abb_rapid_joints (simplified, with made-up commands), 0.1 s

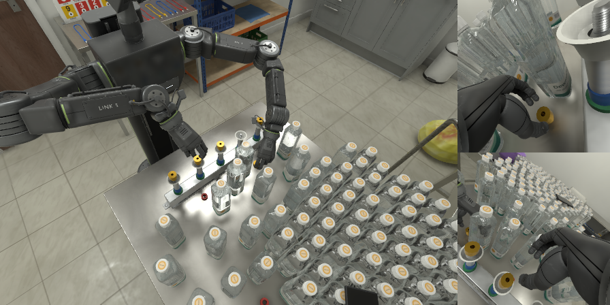R joints 123 38 -107 124 77 -64 85, 463 -48 250, -2 14 -99, 99 15 0, 36, tips 13 15 105, 20 63 105, 5 63 105, -8 34 56, -18 33 50. L joints 76 55 -90 94 98 -44 -16, 537 183 49, -11 -9 -99, -64 77 0, 37, tips 13 -14 104, 20 -64 105, 5 -64 105, -8 -34 56, -18 -33 50. Torso joints 688. Base. Camera 831 -242 823, -43 38 -82, 64 77 3
T_ROB_R: MoveAbsJ [122.9,38.4,-107.5,124.1,77.0,-63.7,85.5], v10, fine, tool0;
T_ROB_R: g_MoveTo 35.8;
T_ROB_R: Set_thumb [12.6,14.6,104.7];
T_ROB_R: Set_index [19.5,63.1,105.2];
T_ROB_R: Set_middle [5.2,62.8,104.7];
T_ROB_R: Set_ring [-8.4,34.0,55.6];
T_ROB_R: Set_little [-17.7,32.7,50.1];
T_ROB_L: MoveAbsJ [75.9,54.7,-90.3,94.3,98.4,-44.2,-15.8], v10, fine, tool0;
T_ROB_L: g_MoveTo 37.3;
T_ROB_L: Set_thumb [12.8,-14.3,104.3];
T_ROB_L: Set_index [19.8,-64.0,105.1];
T_ROB_L: Set_middle [5.1,-64.4,105.1];
T_ROB_L: Set_ring [-8.4,-33.8,55.6];
T_ROB_L: Set_little [-18.1,-33.2,49.9];
Set_torso [688.3];
Set_base [0.0,0.0,0.0];

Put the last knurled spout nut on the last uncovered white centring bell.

T_ROB_R: Set_thumb [12.8,14.4,103.8];
T_ROB_R: Set_index [19.6,63.9,105.2];
T_ROB_R: Set_middle [5.2,62.9,104.7];
T_ROB_R: Set_ring [-8.4,34.1,55.6];
T_ROB_R: Set_little [-17.5,32.6,50.1];
T_ROB_L: MoveAbsJ [73.8,54.1,-90.7,93.6,97.3,-42.1,-16.3], v100, fine, tool0;
T_ROB_L: g_MoveTo 37.6;
T_ROB_L: Set_thumb [12.9,-14.1,104.3];
T_ROB_L: Set_index [19.8,-63.7,105.3];
T_ROB_L: Set_middle [5.1,-64.6,105.2];
T_ROB_L: Set_ring [-8.2,-33.9,56.2];
T_ROB_L: Set_little [-17.8,-33.4,50.0];
Set_base [0.0,-0.1,0.0];
